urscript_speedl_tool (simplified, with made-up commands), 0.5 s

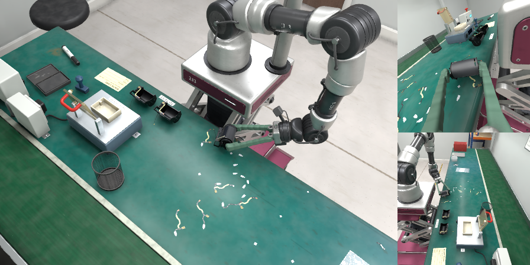R 128 935 732, -94 34 11, 17 13 98, 76. Camera 982, 2 78 63, 100 -2 0

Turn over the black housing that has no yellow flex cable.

speedl(in_tool([0.016, -0.033, -0.054, 0.01, -0.01, 0.14]), a=5)
rq_move(82)
